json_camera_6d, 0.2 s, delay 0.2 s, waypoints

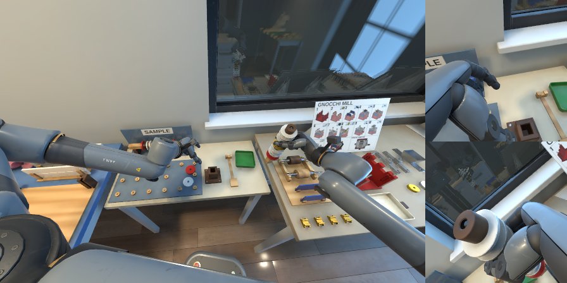R 262 -10 560, -83 -9 56, 52 -52 68, 6, tips 14 21 123, 23 43 121, 6 45 63, -14 42 57. L -68 54 640, 50 55 67, 23 67 -71, 49, tips 17 -1 123, 28 -91 125, 6 -44 75, -13 -40 67. Head 8 47. Camera 715, 0 -68 -73
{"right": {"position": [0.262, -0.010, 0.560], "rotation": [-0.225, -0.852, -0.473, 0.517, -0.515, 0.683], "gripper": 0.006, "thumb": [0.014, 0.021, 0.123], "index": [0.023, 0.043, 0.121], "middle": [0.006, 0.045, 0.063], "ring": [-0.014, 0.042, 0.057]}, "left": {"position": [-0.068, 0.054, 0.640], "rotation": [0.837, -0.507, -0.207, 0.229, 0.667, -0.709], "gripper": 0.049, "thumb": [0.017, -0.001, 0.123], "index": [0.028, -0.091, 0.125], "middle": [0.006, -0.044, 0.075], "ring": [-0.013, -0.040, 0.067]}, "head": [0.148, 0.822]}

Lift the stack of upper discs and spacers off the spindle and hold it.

{"right": {"position": [0.212, -0.010, 0.560], "rotation": [-0.232, -0.836, -0.497, 0.512, -0.539, 0.668], "gripper": 0.000, "thumb": [0.018, 0.044, 0.118], "index": [0.021, 0.026, 0.111], "middle": [0.006, 0.045, 0.063], "ring": [-0.013, 0.042, 0.057]}, "left": {"position": [-0.068, 0.054, 0.640], "rotation": [0.845, -0.495, -0.202, 0.226, 0.674, -0.704], "gripper": 0.050, "thumb": [0.017, -0.001, 0.123], "index": [0.027, -0.091, 0.125], "middle": [0.006, -0.044, 0.074], "ring": [-0.013, -0.040, 0.067]}, "head": [0.147, 0.823]}
